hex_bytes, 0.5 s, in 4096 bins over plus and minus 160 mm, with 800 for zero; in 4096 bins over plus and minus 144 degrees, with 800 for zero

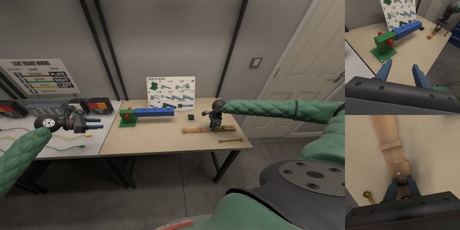R 301 658 594, 0 100 0, -6 0 100, 27. L -436 495 482, 67 53 53, 62 0 -79, 55. Camera 676, 0 66 75, 100 0 0

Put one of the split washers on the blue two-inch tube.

80080180B802800801FFF800800800800800800808
